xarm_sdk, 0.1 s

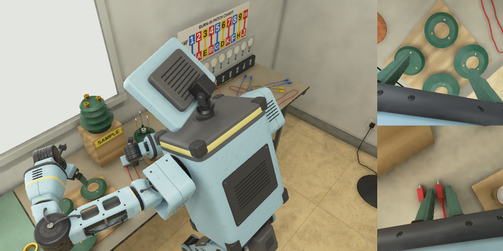R 495 131 19, 48 -15 -86, -29 -96 1, 22. L 440 434 207, 12 -20 -97, -85 -53 1, 110. Base. Camera -432 550 1163, 55 -49 -68, -68 -73 -3
right.set_servo_cartesian([494.9, 131.5, 19.1, 179.6, -30.3, -16.6])
right.set_gripper_position(168)
left.set_servo_cartesian([439.7, 434.3, 206.8, 179.4, -13.6, -57.5])
left.set_gripper_position(850)
base.move(0.0, 0.0, 0.0)

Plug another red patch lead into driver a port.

right.set_servo_cartesian([494.8, 131.5, 16.6, 179.7, -30.2, -16.6])
base.move(0.0, -0.1, 0.0)
